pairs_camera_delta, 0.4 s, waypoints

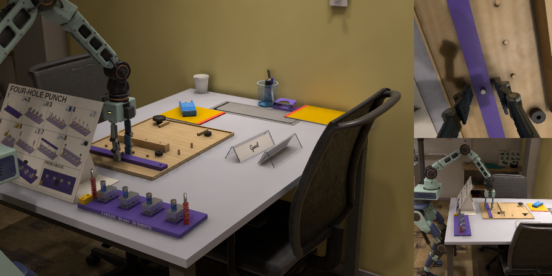R -279 49 2027, 2 94 34, 56 -29 78, 44. Base. Camera 762, -2 -94 -34

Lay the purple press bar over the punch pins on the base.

position x=+0 y=+0 z=+0 grip=-22 | base forward=+0 left=+0 turn_left=+0.0
